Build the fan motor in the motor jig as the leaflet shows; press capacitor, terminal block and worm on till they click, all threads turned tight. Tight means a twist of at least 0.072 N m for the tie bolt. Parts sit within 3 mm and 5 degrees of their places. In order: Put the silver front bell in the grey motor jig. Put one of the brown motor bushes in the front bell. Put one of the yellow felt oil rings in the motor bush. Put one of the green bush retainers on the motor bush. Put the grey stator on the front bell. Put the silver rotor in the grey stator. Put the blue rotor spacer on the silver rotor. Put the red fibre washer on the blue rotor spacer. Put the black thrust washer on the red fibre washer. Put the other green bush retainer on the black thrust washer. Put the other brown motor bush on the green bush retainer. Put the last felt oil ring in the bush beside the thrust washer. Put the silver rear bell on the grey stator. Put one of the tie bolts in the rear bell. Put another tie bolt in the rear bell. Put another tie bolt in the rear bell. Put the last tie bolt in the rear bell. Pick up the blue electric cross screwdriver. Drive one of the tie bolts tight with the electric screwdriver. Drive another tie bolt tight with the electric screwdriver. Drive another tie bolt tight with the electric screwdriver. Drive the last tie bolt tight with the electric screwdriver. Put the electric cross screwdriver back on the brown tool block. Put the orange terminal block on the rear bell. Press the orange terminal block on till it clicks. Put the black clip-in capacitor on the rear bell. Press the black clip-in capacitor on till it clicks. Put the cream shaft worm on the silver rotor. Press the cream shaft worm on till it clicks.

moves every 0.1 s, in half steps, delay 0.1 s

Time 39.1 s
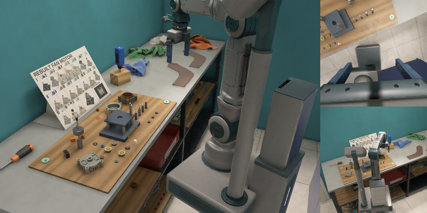C529 R518617575500600501564499577110e563557499

hold
B500500498
B500500495
B501500488
B502500481
B503500474
R501500501 B503500469
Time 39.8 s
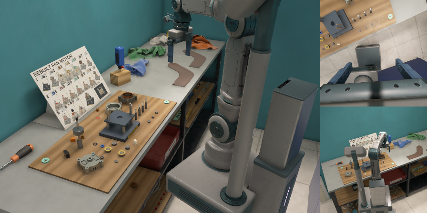C529 R520617576500600501566499575110e563557500

B503500464
B503500458
B504500453
B505500447
B505500443
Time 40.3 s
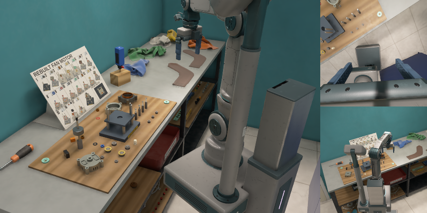C529 R531617584500600501575499566110e564557502

B505500438
B506500433
B507500429
B507500424
R502500501 B507499421
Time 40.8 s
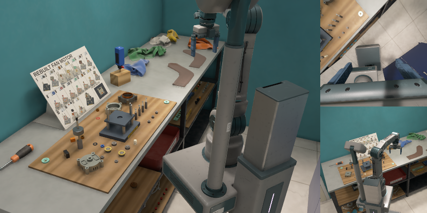C529 R551617593500600501588499548110e565557506

B507499417
B508499415
B508499412
B508499410
B508499408
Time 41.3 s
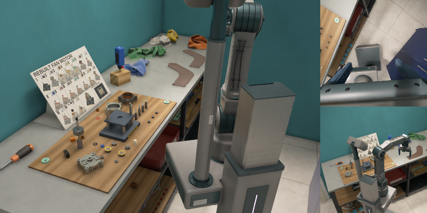C529 R579617598501600501598499521110e568557511

B508499407
B508499405
B508499405
B509499405
B509499406
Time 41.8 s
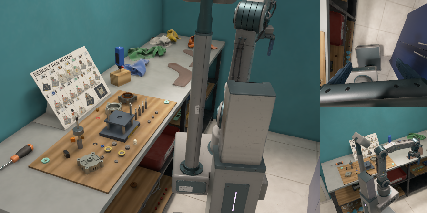C529 R614617593501600501599499486110e574557515

B508499406
B508499407
B508499408
B508499411
B507499413
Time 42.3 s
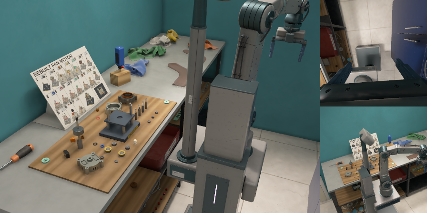C529 R640617580501600500591499458110e579557517

B507499416
B507499419
B507499423
B507499427
B506499430
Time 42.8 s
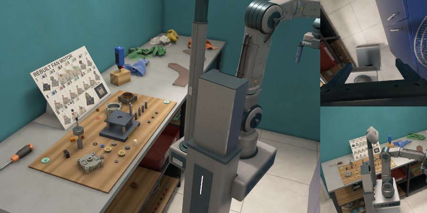C529 R663617558501600500573499432110e585557517

B506499435
B505499440
B505499445
B504499449
B504499454
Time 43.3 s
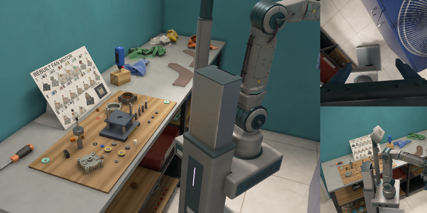C529 R674617540501600500557499418110e589557516

R499500502 B503499460
B503499467
B502499472
B502499478
B501499484
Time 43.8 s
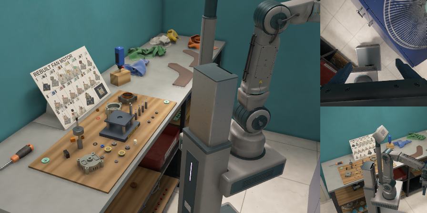C529 R678617529501600500547499412110e591557515

B501499490
R499500502
B500499501
B500499507
B501499514
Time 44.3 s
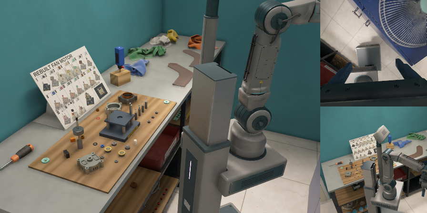C529 R679617526501600500544499410110e591557515

B502499520
B503499525
B503499529
B504499534
B504500539
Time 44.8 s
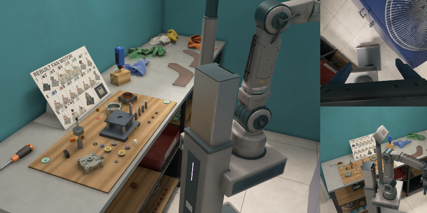C529 R678617533501600500550499413110e592557516

B505500544
B505500549
R499500502 B506500553
B506500557
B507500561
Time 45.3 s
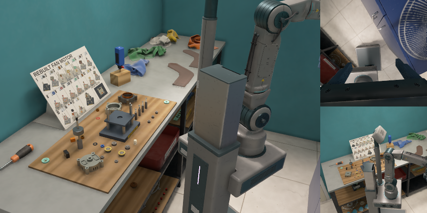C529 R675617549501600500562499422110e592557520

B507500566
B508500571
B508500575
B509500578
B509500581
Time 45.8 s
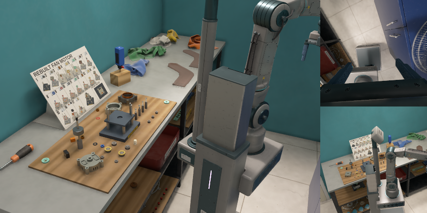C529 R667617572501600500578499437110e593557525

B510500585
B510500588
B510500591
B510500593
B511500595
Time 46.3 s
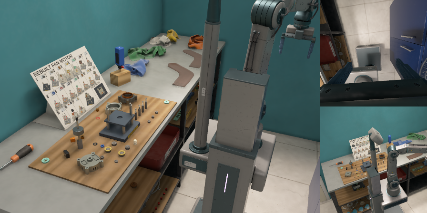C529 R650617597501600500592499461110e591557531

B511500596
B511500599
R498500501 B511500600
B511500601
B511500601
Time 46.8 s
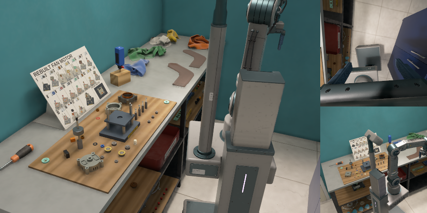C529 R623617618501600501600499492110e588557537

B511500602
B512500601
B512500601
B512500601
B511500601
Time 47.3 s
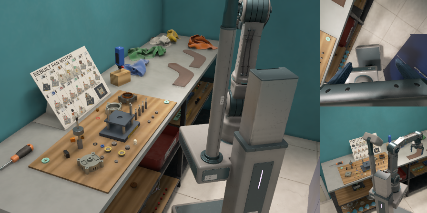C529 R589617630501600501597499525110e583557542

B511500599
B511500597
B511500595
B511500594
B510500591
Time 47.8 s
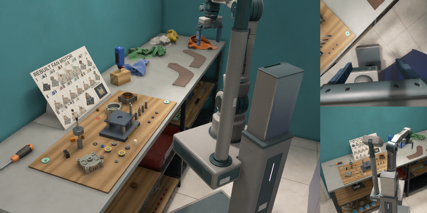C529 R555617631500600501584499554110e576557545

B510500588
B510500585
B510500581
R502500501 B509500579
B508500575
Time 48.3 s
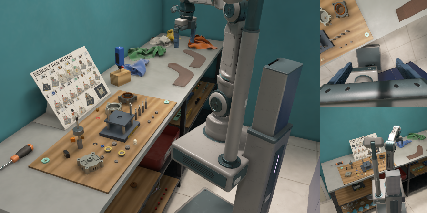C529 R525617622500600501566499575110e570557546

B508499570
B508499565
B508499561
B507499558
B506499552
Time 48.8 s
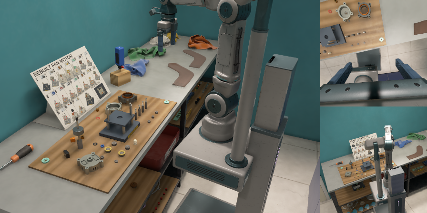C529 R504617610500600501547499588110e565557545

B506499547
B506499541
B505499537
B504499532
B503499526
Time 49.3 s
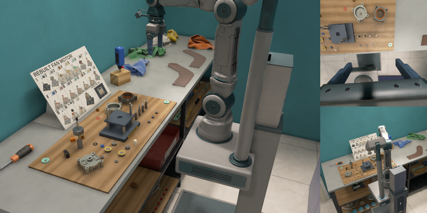C529 R492617599500600501533499594110e561557544

R501500502 B503499520
B502499515
B501499509
B501499503
B509499491
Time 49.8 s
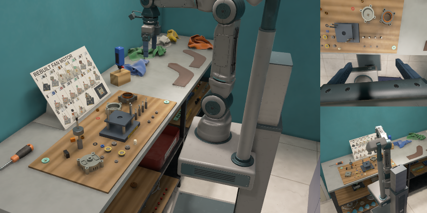C529 R487617593500600501526499596110e560557543

B521498477
R497500503 B532498468
B532498476
B521499491
hold
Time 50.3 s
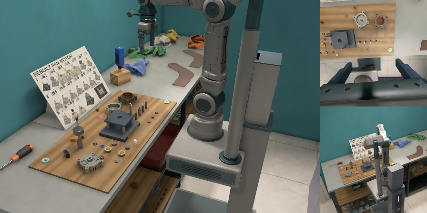C529 R482617604500600501535499594110e551557548

hold
hold
hold
hold
hold
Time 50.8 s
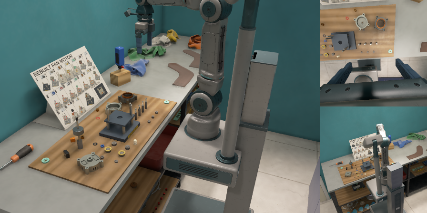C529 R480617604500600501534499594110e549557549

hold
hold
hold
hold
R487524500500496500496
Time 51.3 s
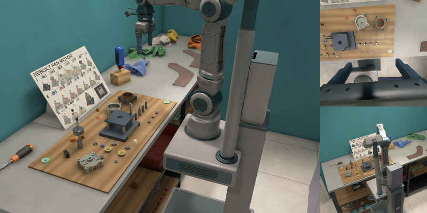C529 R481617604500600501535499594110e549557549

R472550498498492501492
R456578497498488501500
R447590497500488500496
R445598496500486500500
R443600497500486500500
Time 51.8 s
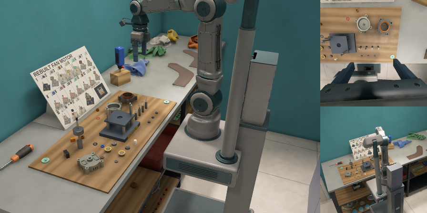C529 R473630604500600500528500596098e542557552

R445598496500486500500
R445598496500486500500
R445598496500484500500
R445600496501484502500
R445598496501486502500
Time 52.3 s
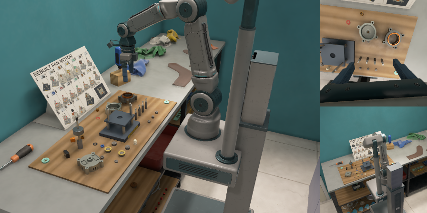C529 R459655603501600500516500599098e526560560

R445598496501486502500
R444598499500486500500
R445596498500486500500
R454580498500488500500
R465560497501490502500
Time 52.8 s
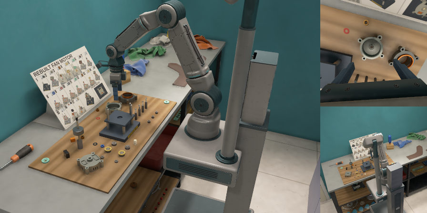C529 R445680602501600500503500600098e506569569

R481532498
hold
hold
hold
hold
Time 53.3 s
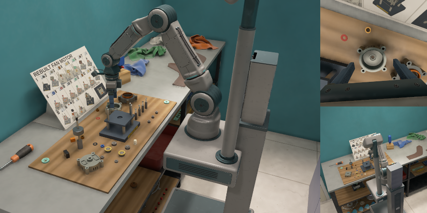C529 R440688602500600500499500600098e500573571

R499516498
R500534496
R500546496
R501542497
R500530500
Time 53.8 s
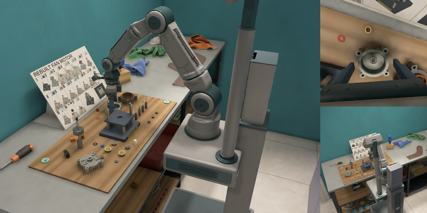C529 R440695601500600500499500600098e498575572

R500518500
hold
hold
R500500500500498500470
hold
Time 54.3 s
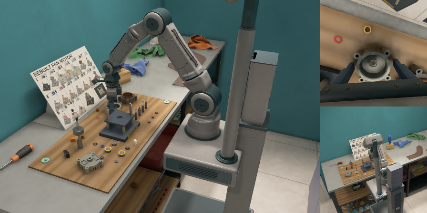C529 R440698601500600500499500600098e495577573

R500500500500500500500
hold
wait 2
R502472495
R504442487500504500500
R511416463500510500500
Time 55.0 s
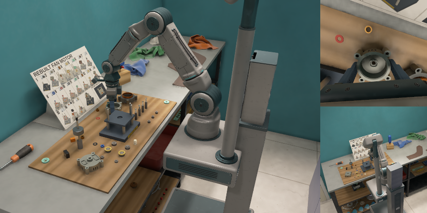C529 R440695601500600500498500600078e496577573

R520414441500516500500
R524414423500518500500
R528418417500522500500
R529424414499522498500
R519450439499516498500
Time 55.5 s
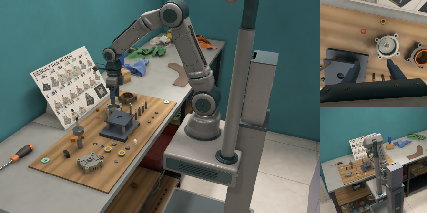C529 R445674584499600500514500599068e511565560

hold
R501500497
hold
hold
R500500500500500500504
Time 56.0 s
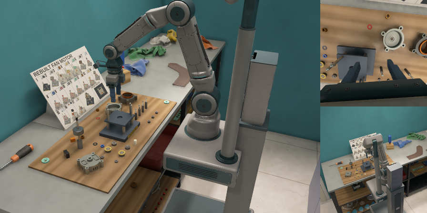C529 R447669579500600500518500598068e517562556

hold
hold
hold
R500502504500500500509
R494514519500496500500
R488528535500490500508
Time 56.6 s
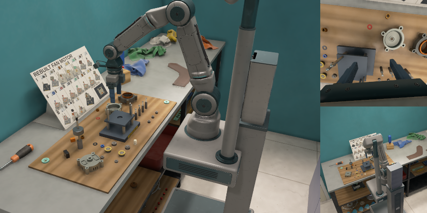C529 R447669579500600500518500598081e517562556

R482544554500486500500
R479554564500482500509
R477560570500482500500
R478560567500482500500
R482548554501486502500
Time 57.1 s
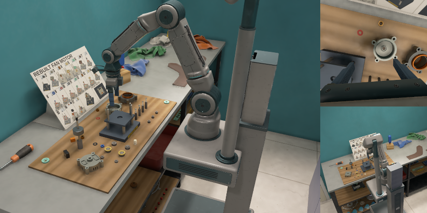C529 R443680592501600500506500600098e506568564

R487536538501490502500
R494518519
R498506505500498500500
hold
hold
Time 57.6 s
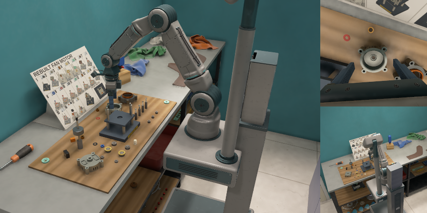C529 R440688600500600500499500600098e500573570

R500502500
R502518499
R503534501
R503542501
R500540500
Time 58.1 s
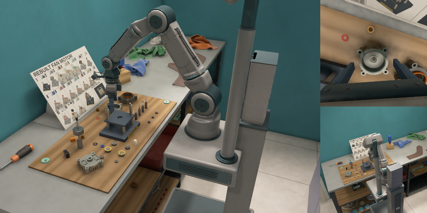C529 R440692600500600500499500600098e499574571

R500530500
R500520500
hold
hold
hold
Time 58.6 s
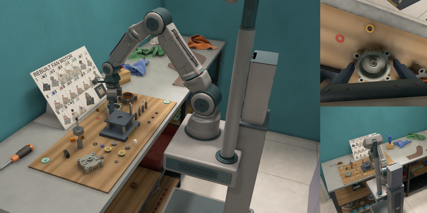C529 R440698600500600500499500600098e495577572

R500500500500502500470
hold
R500500500500500500500
hold
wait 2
R502472495500502500500
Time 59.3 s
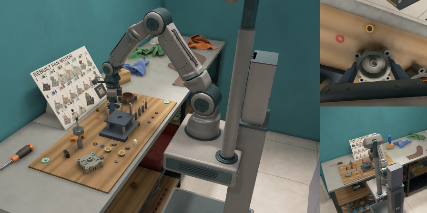C529 R440698600500600500499500600077e496577572

R504444485500504500500
R511418463501508502500
R518414442500514500500
R523412426500518500500
R527416420499522498500
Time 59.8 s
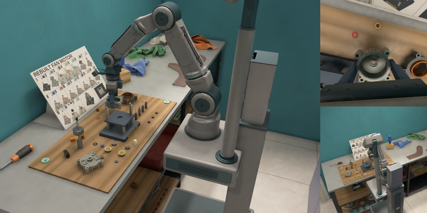C529 R443682592499600500506500600077e504570566

R530420416499522498500
R530426411499522498500
R530438404500524500500
R531454402500526500500
R530476411499524498500
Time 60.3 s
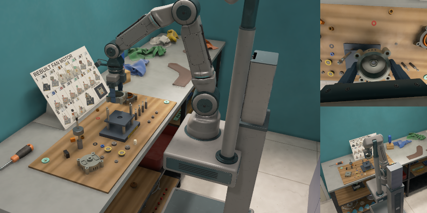C529 R450664569499600500526500596077e522561553

R522492428499518498500
R513502460499510498500
R504500485
hold
hold
